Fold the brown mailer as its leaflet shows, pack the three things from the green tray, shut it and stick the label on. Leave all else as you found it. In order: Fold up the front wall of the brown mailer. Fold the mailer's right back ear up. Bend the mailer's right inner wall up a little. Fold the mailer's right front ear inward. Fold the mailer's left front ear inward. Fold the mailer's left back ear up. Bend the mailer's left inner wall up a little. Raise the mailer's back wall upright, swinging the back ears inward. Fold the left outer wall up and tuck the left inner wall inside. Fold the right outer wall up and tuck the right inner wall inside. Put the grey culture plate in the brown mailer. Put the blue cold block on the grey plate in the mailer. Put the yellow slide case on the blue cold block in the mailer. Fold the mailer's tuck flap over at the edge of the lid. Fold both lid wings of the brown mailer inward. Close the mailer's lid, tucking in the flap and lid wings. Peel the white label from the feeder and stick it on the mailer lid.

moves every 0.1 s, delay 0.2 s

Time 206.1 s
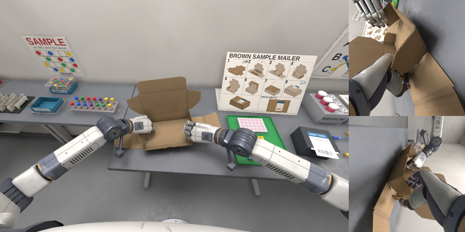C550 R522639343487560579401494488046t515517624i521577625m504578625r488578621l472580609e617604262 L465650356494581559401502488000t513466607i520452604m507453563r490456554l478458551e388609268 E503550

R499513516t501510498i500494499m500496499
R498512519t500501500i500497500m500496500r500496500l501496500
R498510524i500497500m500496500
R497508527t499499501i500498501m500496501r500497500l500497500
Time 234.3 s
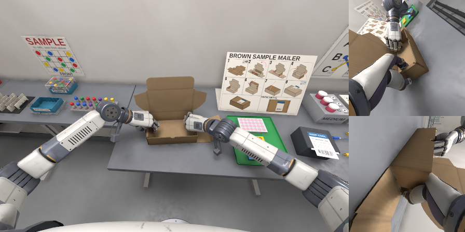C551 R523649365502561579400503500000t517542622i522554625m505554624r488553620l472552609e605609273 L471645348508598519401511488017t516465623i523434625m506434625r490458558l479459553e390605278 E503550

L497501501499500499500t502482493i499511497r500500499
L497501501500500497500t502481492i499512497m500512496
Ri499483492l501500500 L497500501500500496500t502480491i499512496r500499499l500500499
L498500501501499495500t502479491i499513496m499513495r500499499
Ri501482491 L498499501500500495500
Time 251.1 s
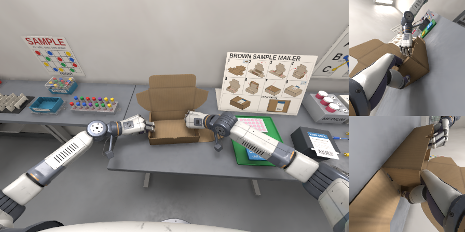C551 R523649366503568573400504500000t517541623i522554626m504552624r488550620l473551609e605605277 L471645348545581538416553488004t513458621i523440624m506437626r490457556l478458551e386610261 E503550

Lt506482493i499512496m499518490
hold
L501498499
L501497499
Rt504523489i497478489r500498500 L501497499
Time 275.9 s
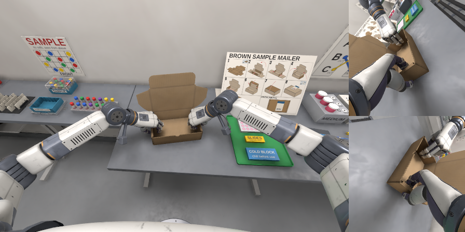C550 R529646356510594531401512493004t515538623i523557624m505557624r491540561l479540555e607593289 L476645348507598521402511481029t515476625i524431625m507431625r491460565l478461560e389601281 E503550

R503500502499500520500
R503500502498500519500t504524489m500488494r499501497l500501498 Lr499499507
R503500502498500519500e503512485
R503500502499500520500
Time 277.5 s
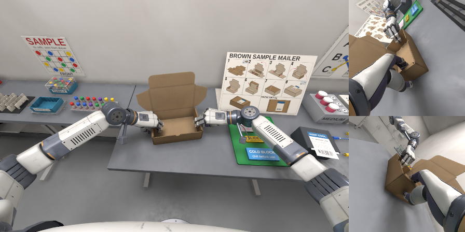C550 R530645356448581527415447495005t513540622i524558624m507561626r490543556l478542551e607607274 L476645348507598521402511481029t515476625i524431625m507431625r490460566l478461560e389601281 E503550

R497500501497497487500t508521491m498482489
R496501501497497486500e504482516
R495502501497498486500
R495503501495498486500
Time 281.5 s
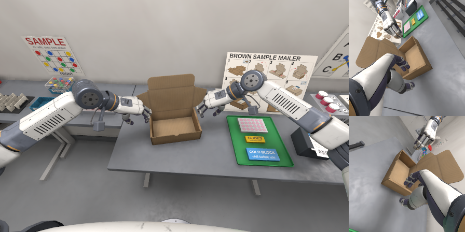C551 R543622356493598517400494497043t515518624i524575625m506576625r490540570l478539559e616582286 L460618341501598518404505474045t515483625i524423625m506423625r490460566l478461560e376585276 E503550

R525494502r500500498
Rr500500498
Rr500500498
L499501500
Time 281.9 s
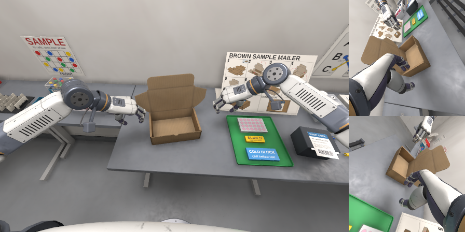C551 R555618357494598517400494500045t515517624i524577625m506577625r490540568l478539559e621578282 L458617341501598518404506473046t515483625i524423625m506423625r490460566l478461560e374584275 E503550

hold
hold
R500501500 L500502500
R500501499 L499503500
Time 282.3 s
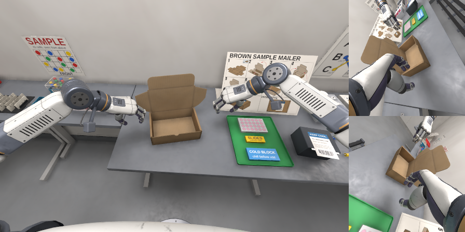C551 R555618357495598517400495500045t515517624i524577625m506577625r490540567l478539559e621578282 L458617341501598518404506473046t515483625i524423625m506423625r490460566l478461560e374584275 E503550

hold
hold
hold
E498500
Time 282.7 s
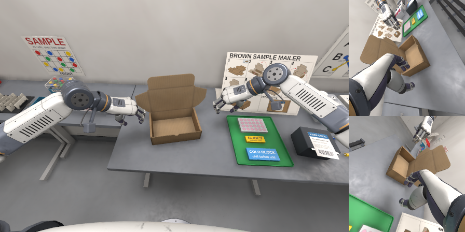C551 R555619357495598517400495500045t515517624i524577625m506577625r490540567l478539559e621578282 L458618341501598518404506473046t515483625i524423625m506423625r490460566l478461560e374584275 E503550

E484503
E457509
E430515
E418517
E428515
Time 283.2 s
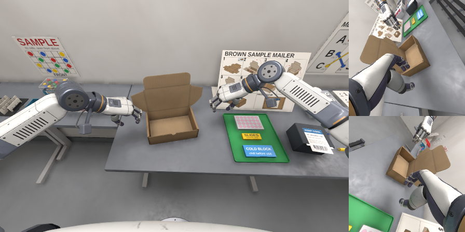C552 R543618362493598517401495491045t515517624i524577625m506577625r490540567l478539559e616578293 L449617337499598518407506465046t515483625i524423625m506423625r490460566l478461560e371584263 E498551

hold
hold
hold
hold
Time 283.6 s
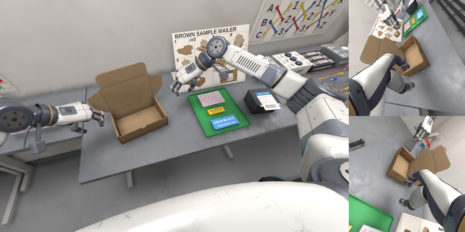C555 R506617369489598514407495464045t515517624i524577625m506577625r490540567l478539559e595577323 L421616319494598517420506440046t515483625i524423625m506423625r490460566l478461560e367583227 E482555

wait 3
Rt500499500i500502500
Rt500489501i500513499m500507500r500500503
Rt499473499i499530495m500522498r499505523l501499511
Rt499458490i498540489m499541491r496537546l498513536
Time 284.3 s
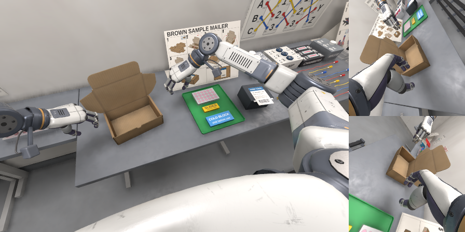C555 R504617369489598514407495463046t515516624i524578625m506577625r490540567l478539559e593577324 L420616318494598517421506439046t515483625i524423625m506423625r490460566l478461560e367583225 E481555

Rt500459483i497536486m498540487r496575540l493553543
Rt499473485m498532485r499584515l489580518
Rt501487490i499513491l490571492
Rt501493494m500508494l498537482
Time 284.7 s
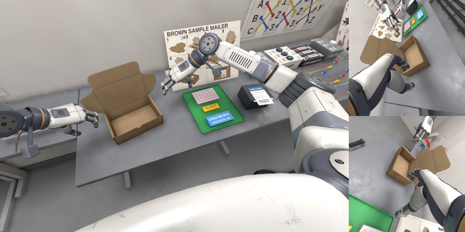C555 R504617369489598514407495463096t514474615i521621614m505618616r486589616l474566604e593577324 L420616318494598517421506439046t515483625i524423625m506423625r490460566l478461560e367583225 E481555

Rt501497496m500503498r500507495l501514487
Rr500503498
R507503504499501499500 L499500500500499500500
R525511513497501498500 L496500499
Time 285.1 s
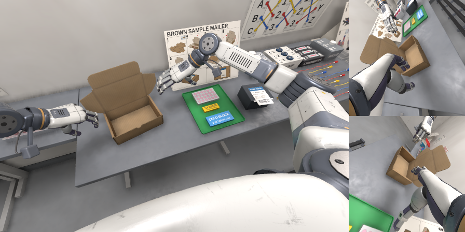C555 R504617369489598514407495463096t515464607i521630608m504630608r487630605l470623586e593577324 L420616318494598517421506439046t515483625i524423625m506423625r490460566l478461560e367583225 E481555

R542520521496501497500l500501499 L495500498500498500500
R550524524495501496500 L496500499
R550524524495501496500
R549523525494501496500e498498502
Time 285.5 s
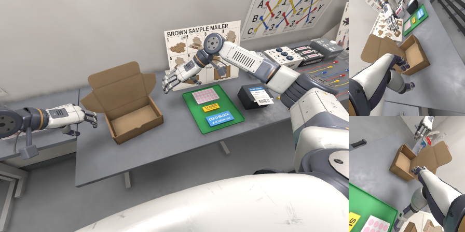C555 R515622375492599511407496464096t515464606i521630607m504631608r488631605l469625583e596578323 L419616318493598517422506438046t515483625i524423625m506423625r490460566l478461560e367582224 E481555

R549524525494501496500e495498503
R549524526495501495500e489498507
R542521521496501496500
R525511513498501497500
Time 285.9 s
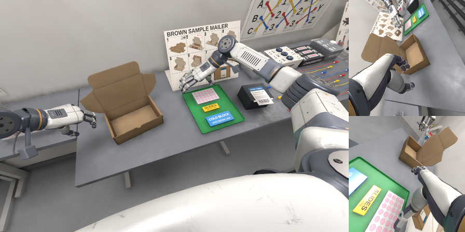C555 R535632384497600503406498465096t515464606i521630607m504631608r488631605l469625583e594577324 L419616318493598517422506438046t515483625i524423625m506423625r490460566l478461560e367582224 E481555

R508503504
L500500499
hold
hold
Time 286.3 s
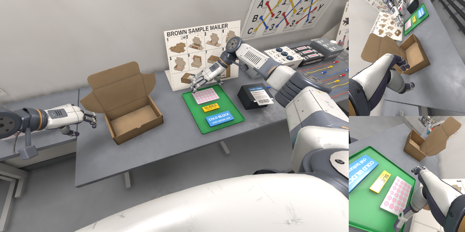C555 R543636388500600500406500466096t515464606i521630607m504631608r488631605l469625583e591577325 L419616318493598517422506438046t515483625i524423625m506423625r490460566l478461560e367582224 E481555

hold
R500513501
R500524501
R500530501
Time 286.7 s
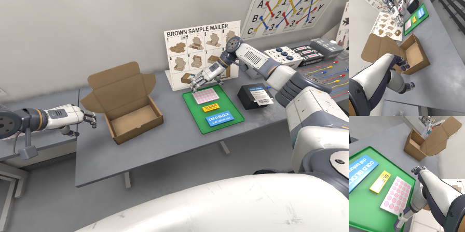C555 R543637389500600500406500466096t515464606i521630607m504631608r488631605l469625583e591578325 L419616318493598517422506438046t515483625i524423625m506423625r490460566l478461560e367582224 E481555

R500527501
R500524501
R500519500
R500511500
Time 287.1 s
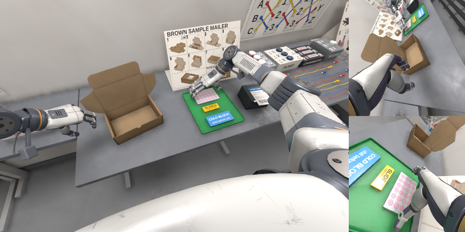C555 R543648389500600500406500466096t515464606i521630607m504631608r488631605l469625583e587582325 L419616318493598517422506438046t515483625i524423625m506423625r490460566l478461560e367582224 E481555

hold
hold
R500500500t500504504i500493506m500494505r500494505l502495506
Rt500512510i500487510m500488510r500488510l503490511
Ri500487510m500488510r500488510
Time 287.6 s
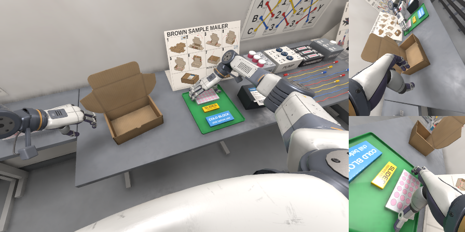C555 R543651389500600500406500466096t515464606i521630607m504630608r488631605l469625583e585583326 L419616318493598517422506438046t515483625i524423625m506423625r490460566l478461560e367582224 E481555

Rt500509507i500487509m500488509r500488509l501489510
Rt501502503i500500499m500487508r500487508l500489509
Rt500494495i500501498m500486507r500486506l500489508
Rt500494494m500485505r500500499l500491506
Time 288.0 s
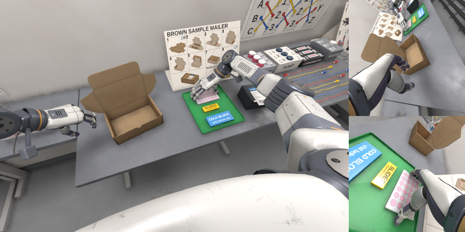C555 R543650389500600500406500466096t515473615i521618618m504618619r488617616l472613596e585583326 L419616318493598517422506438046t515483625i524423625m506423625r490460566l478461560e367582224 E481555

Rt499502500i500493504m500496500r500498501l500499500
Rt500510506i500489506m500496499r500501500
Rt500514508i500487506m500496499r500499501l500503498
Rt500508504i500494503m500496501r500497501
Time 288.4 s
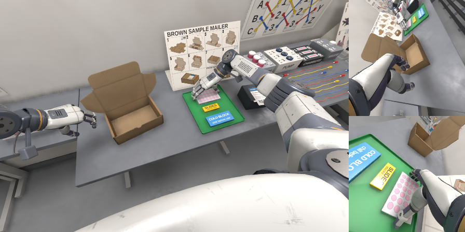C555 R543650389498600500406499466096t515469612i521616617m504614622r487612619l472604602e586583326 L419616318493598517422506438046t515483625i524423625m506423625r490460566l478461560e367582224 E481555

Ri500492503m500495501r500495502
Rt498504501i500490504m500494502
Ri500488505m500493502r501493502
Rt496504501i500487505m500492502
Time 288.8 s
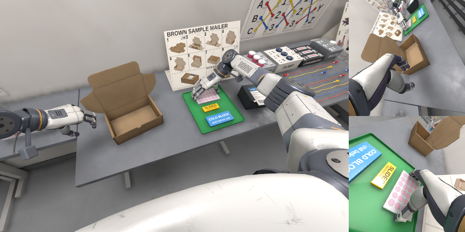C555 R543650389500600500406500466096t517476617i521616618m504615621r487614618l472606601e586583326 L419616318493598517422506438046t515483625i524423625m506423625r490460566l478461560e367582224 E481555

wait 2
R500491499
R500479499500498500500t495503500
R498470499500497500500
R493470496e509487501
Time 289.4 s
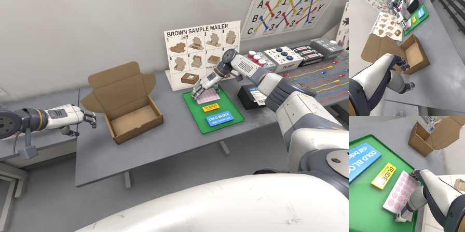C555 R543647389500600500406500466096t517476617i521615619m504614621r488614618l472606601e587582325 L419617318493598517422506438046t515483625i524423625m506423625r490460566l478461560e367582224 E481555

R480472488500498500500e511489499
R467475480500497500500t495502500m501492502
R458479475
R455480474500498500500
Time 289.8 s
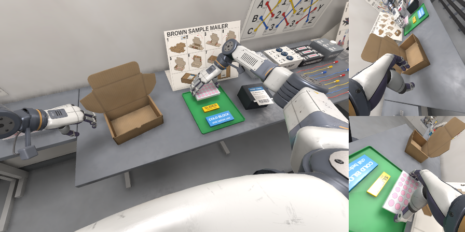C555 R536636385500600500407500462096t515476616i521615619m504614621r488614618l472606601e591578325 L419616318493598517422506438046t515483625i524423625m506423625r490460566l478461560e367582224 E481555

R454482474499497500500
R454484474t498502501r500493502
R453487475500497500500e488499507
R452490476500497501500e485500508
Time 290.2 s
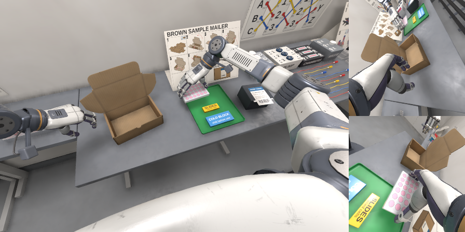C555 R519628374500600500409500459096t514475616i521614619m504614621r488613618l472606601e590578326 L419616318493598517422506438046t515483625i524423625m506423625r490460566l478461560e367582224 E481555

R451493477500497501500e480502509
R449496477e475505509
R448498478500498500500e472505509
R449500479500497500500e469505509
